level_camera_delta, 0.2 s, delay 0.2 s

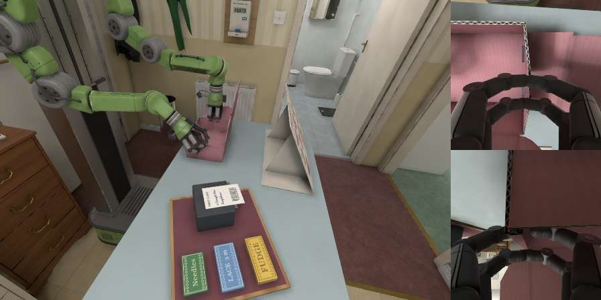R -52 488 655, 74 66 -14, 19 -1 98, 11, tips 18 -14 130, 18 14 128, -18 6 127, -18 -6 126. L -22 489 882, 0 100 0, 17 0 98, 0, tips 18 6 129, 18 -3 130, -18 -5 130, -18 5 130. Base. Camera 553, 4 61 79, 100 -6 0

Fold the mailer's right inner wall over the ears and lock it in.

R496527498499500501489t501512494i500485494m500493496r500506496 L499503500500500500500t500502500i500500499m500502498r500499498 B500500500
